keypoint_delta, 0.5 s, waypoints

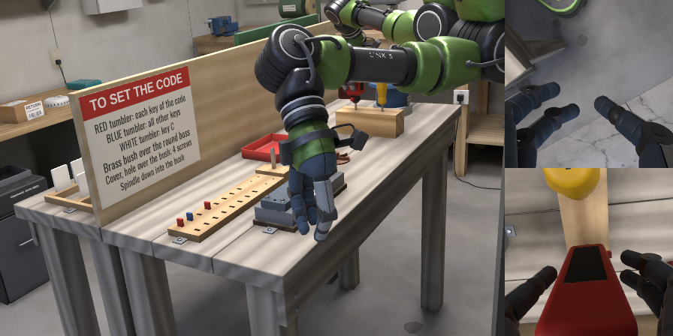R 276 337 1587, 0 100 -1, -56 0 -83, 66, tips 0 -42 145, 12 41 146, -12 40 147. L 56 339 666, 0 100 0, 28 0 -96, 24, tips 0 14 145, 12 -38 146, -12 -16 146. Base. Camera 490, -3 34 94, 100 10 0

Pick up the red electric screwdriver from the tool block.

R501515499497499498502499505t500502500i500498500m500498500 L500500500501500496499500504t500500499i500500500m500499500 B500500500
